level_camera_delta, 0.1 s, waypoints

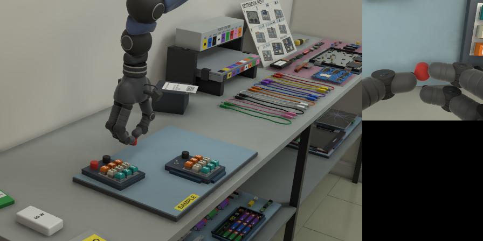R -90 582 1316, -1 100 1, -62 0 -79, 7, tips 0 -18 159, 15 15 161, -15 8 159. Base. Camera 654, 3 37 93, 100 -7 0

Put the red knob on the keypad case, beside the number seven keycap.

R590500470500490500493t500504498i500495497m500500500 B500500500
